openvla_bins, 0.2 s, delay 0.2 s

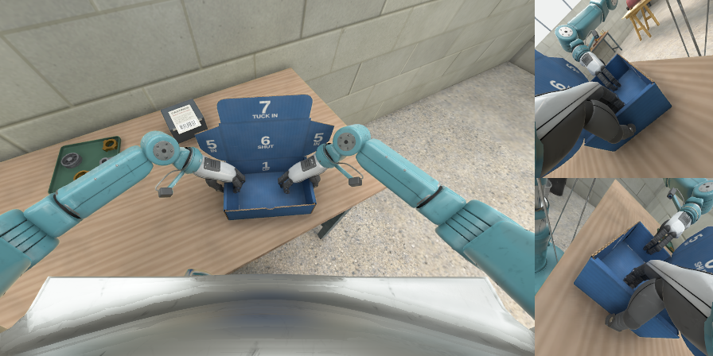R 98 30 647, 3 49 87, -100 9 -1, 61, tips 15 9 124, 21 84 125, 4 86 125. L -112 32 616, 7 49 87, -99 11 2, 17, tips 15 -33 123, 21 -65 125, 4 -65 125. Base. Head 0 60. Camera 594, 0 -50 -87

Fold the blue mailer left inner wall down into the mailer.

128 128 128 128 128 128 160 128 128 128 127 128 128 128 128 128 127 128 128 129 139 122 3 128 127 128 129 130 127 128 129 128 128 128 128 128 128
